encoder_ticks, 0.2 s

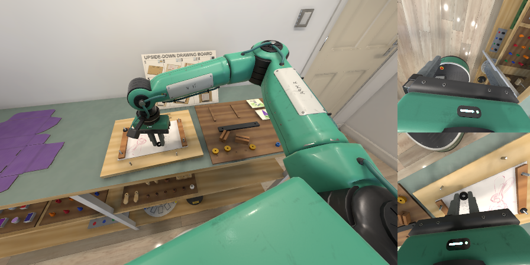R joints 105 22 -100 108 -78 82 108, 495 -18 87, 0 -1 -100, 40 92 -1, 20. L joints 98 130 -93 128 -91 95 -103, 200 603 44, 0 -1 -100, 98 -19 0, 110. Torso joints 493. Base. Head -23 46. Camera 127 -30 486, 64 -28 -72, -39 -92 0
3239,2296,910,3278,1158,2982,3274,20,3159,3528,990,3501,1008,3131,874,110,493,0,0,2048,1785,2568

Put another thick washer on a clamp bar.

3226,2207,919,3185,1159,2983,3272,0,3159,3528,990,3501,1008,3132,874,110,493,0,0,2048,1785,2568
